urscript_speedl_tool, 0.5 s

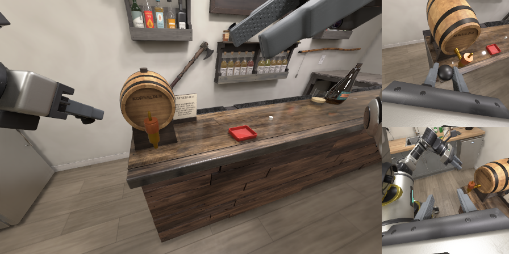R 66 -8 160, -84 54 -4, -13 -12 98, 56. L -213 119 237, 17 65 74, 97 1 -23, 32. Base. Head -17 33. Camera 350, 0 54 84, 100 0 0

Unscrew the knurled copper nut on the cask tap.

speedl(in_tool([0.027, -0.017, 0.037, -0.28, -0.26, 0.57]), a=5) # right
rq_move(124) # right
speedl(in_tool([-0.068, -0.086, -0.066, 0.00, 0.00, 0.00]), a=5) # left
rq_move(203) # left
set_base([0.000, 0.000, 0.000])
set_head([0.00, 0.00])
